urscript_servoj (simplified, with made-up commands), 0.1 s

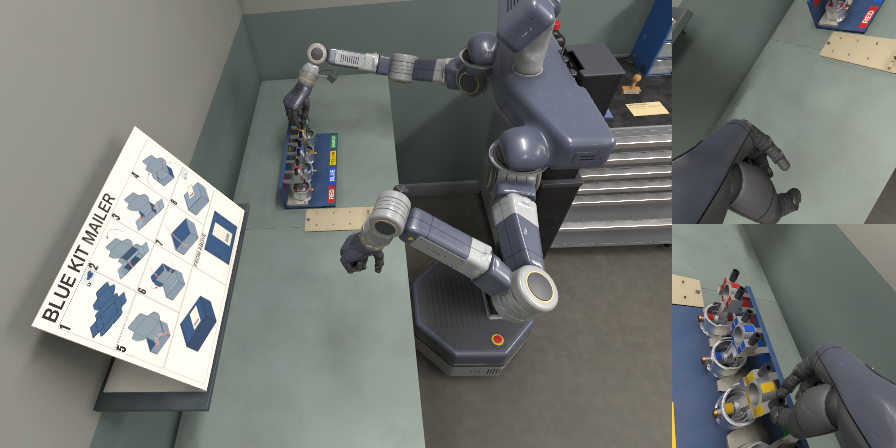R joints 42 76 -57 52 85 -76 -45, 648 -299 159, 3 3 -100, 70 71 5, 1, tips 14 35 125, 16 59 126, 6 44 74, -10 41 66, -22 40 59. L joints 78 87 -63 96 92 -96 -7, 419 372 241, -24 11 -96, -88 40 26, 12, tips 15 -27 124, 15 -65 125, 7 -43 74, -10 -40 66, -22 -39 60. Torso joints 589. Base. Camera 408 928 1074, 9 -64 -77, -100 -3 -9
right: servoj([0.7377, 1.3199, -0.9949, 0.8991, 1.4803, -1.3274, -0.7817])
right: rq_move(251)
right: set_thumb([0.014, 0.035, 0.125])
right: set_index([0.016, 0.059, 0.126])
right: set_middle([0.006, 0.044, 0.074])
right: set_ring([-0.010, 0.041, 0.066])
right: set_little([-0.022, 0.040, 0.059])
left: servoj([1.3651, 1.5145, -1.0946, 1.6805, 1.6134, -1.6712, -0.1146])
left: rq_move(223)
left: set_thumb([0.015, -0.027, 0.124])
left: set_index([0.015, -0.065, 0.125])
left: set_middle([0.007, -0.043, 0.074])
left: set_ring([-0.010, -0.040, 0.066])
left: set_little([-0.022, -0.039, 0.060])
set_torso([0.589])
set_base([0.000, 0.000, 0.0000])

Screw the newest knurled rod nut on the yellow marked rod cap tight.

right: servoj([0.7386, 1.3195, -0.9949, 0.9015, 1.4803, -1.3278, -0.7800])
right: rq_move(238)
right: set_thumb([0.016, 0.030, 0.125])
right: set_index([0.015, 0.064, 0.126])
right: set_middle([0.006, 0.044, 0.073])
right: set_ring([-0.010, 0.041, 0.065])
right: set_little([-0.021, 0.040, 0.059])
left: rq_move(224)
left: set_index([0.015, -0.066, 0.125])
left: set_middle([0.006, -0.043, 0.074])
left: set_little([-0.021, -0.039, 0.060])
set_base([0.000, 0.000, -0.0002])
